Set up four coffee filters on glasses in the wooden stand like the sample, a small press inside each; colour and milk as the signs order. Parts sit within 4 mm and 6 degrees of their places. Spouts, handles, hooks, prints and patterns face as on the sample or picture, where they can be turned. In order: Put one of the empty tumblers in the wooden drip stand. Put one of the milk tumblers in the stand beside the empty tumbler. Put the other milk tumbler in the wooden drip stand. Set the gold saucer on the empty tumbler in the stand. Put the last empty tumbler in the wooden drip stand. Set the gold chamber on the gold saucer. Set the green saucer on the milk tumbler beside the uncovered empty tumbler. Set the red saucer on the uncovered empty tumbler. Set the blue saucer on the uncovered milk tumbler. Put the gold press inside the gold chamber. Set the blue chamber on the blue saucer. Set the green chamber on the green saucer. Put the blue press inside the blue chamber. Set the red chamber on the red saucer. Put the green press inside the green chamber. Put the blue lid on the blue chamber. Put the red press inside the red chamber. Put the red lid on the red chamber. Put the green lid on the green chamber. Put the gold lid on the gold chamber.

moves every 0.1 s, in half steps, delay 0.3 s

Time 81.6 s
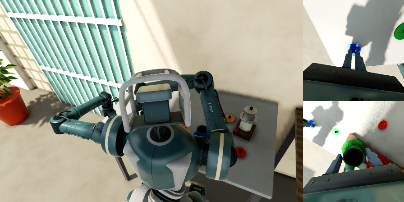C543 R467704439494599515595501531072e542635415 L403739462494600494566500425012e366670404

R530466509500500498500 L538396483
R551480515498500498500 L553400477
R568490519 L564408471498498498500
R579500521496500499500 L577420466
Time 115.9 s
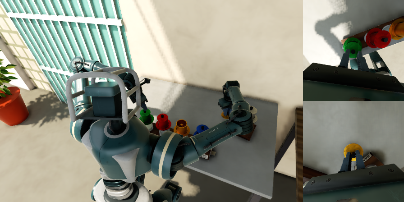C543 R589728450501600501596499529014e574659377 L468689439516598508550499413024e391626464

R422434459500506500500
R420438459500506500500 L500498500
R418440460498506502500
R416442460498506502500
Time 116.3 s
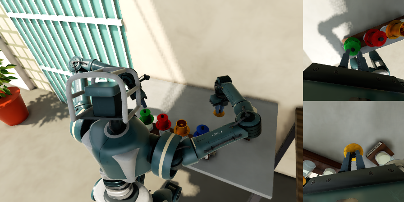C543 R572712441501600500597499525014e576652366 L468683438516598508550499413024e390625463

R416446458498506502500e495470483
R411450457500506500500e493468485
R409456455500506500500e492472491
R407464453498506500500e491474497
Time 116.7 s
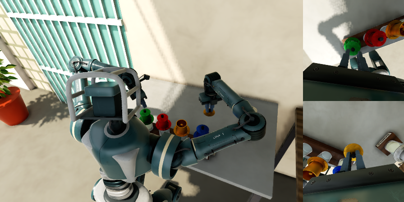C543 R555699432500600501598500520014e576647360 L468683438516598508550499413024e390625463

R406472451498508502500e488472502
R407484453498508502500e487470506
R411496457500506502500
R427506464498504500500
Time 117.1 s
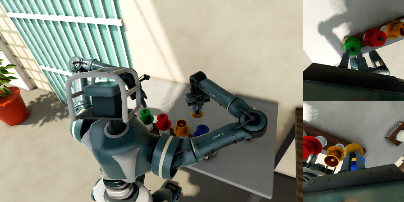C543 R538692424501600501599499517014e574641358 L468683438516598508550499413024e390624463

R447514475498504502500
R469512487
R487506494
R498502498500500500500
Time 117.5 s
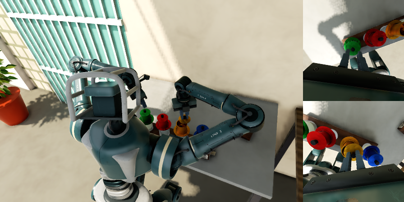C543 R519690414501600500599499512014e572636360 L468683438516598508550499413024e390624463

R500500500
hold
R500506500
R498516502500500498500
R498524502
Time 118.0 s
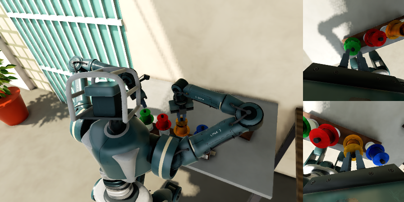C543 R517692413500600500599500511014e571635361 L468683438516598508550499413024e390624463

R500522502
R500514500
hold
R500502500
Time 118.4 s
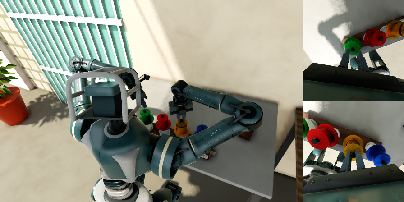C543 R516694413501600499599499511014e571636363 L468683438516598508550499413024e390624463

hold
hold
R500502500498498500530 L500500500500500500522
hold
R500500500500500498500
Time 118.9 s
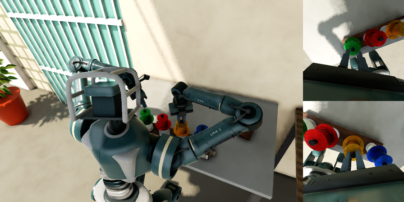C543 R516696413501600500599499511014e572637363 L468683438516598508550499413024e390624463

hold
hold
hold
hold
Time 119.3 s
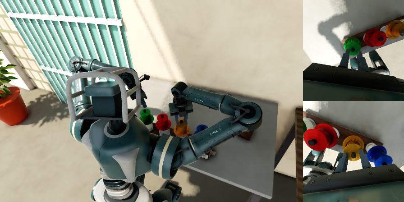C543 R516696413501600499599499511039e572637363 L468683438516598508550499413024e390624463

hold
hold
hold
R500492500 L497498505
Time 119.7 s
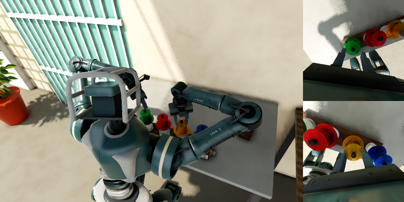C543 R516696413501600499599499511044e571636363 L468683438516598508550499413046e390624463

R500476500 L492492510
R510458498 L483484517
R528444497 L474476527
R546436496 L467470534e454506492
R558434494 L468470536
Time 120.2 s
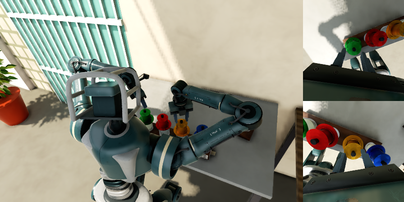C543 R517694413501600499599499511044e571636363 L467682439516598508549499413046e389625463

R556444492 L471476529
R544460494e503500471 L477484522
R526476498e499494482 L486490515
Re501498492
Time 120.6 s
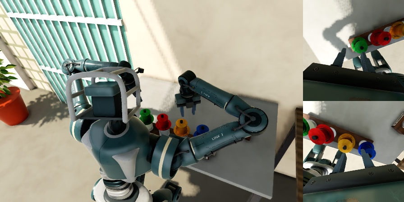C543 R525682412501600499599499511044e572636356 L461677446517598508549498413046e380626462

hold
hold
R500500500
L500500500
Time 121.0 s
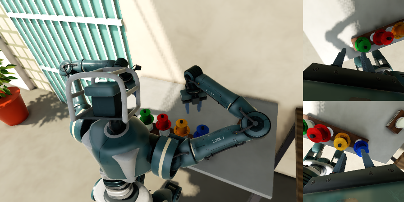C543 R531676412501600499599499512044e573635351 L458674449517598508549499413046e376628461

hold
hold
hold
hold
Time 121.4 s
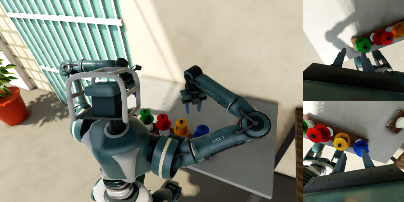C543 R531676412501600499599499512044e573636352 L458674449517598508549499413046e376628461

hold
hold
hold
hold
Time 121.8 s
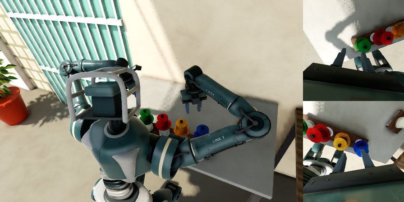C543 R531676412501600499599499512044e573636352 L458674449517598508549499413046e376628461

done
